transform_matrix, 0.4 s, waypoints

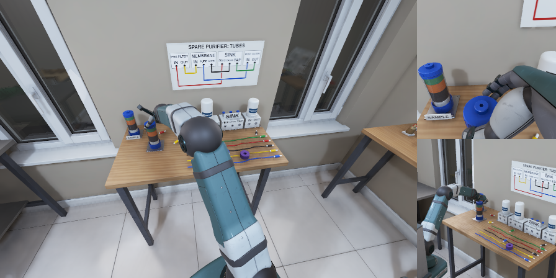R 816 65 158, 42 52 -74, 77 -63 0, 63, tips 19 10 124, 21 87 126, 3 88 125. Base. Camera 16 133 636, 70 -36 -62, -46 -89 0
matrix: 0.472 0.773 0.424 0.816 0.575 -0.635 0.517 0.065 0.668 0.000 -0.744 0.158; gripper: 0.063; thumb: 0.019 0.010 0.124; index: 0.021 0.087 0.126; middle: 0.003 0.088 0.125
base: 0.000 0.000 0.000

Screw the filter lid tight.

matrix: 0.472 0.773 0.424 0.816 0.575 -0.635 0.516 0.063 0.668 0.000 -0.744 0.159; gripper: 0.090; thumb: 0.016 -0.006 0.124; index: 0.021 0.100 0.126; middle: 0.004 0.099 0.125
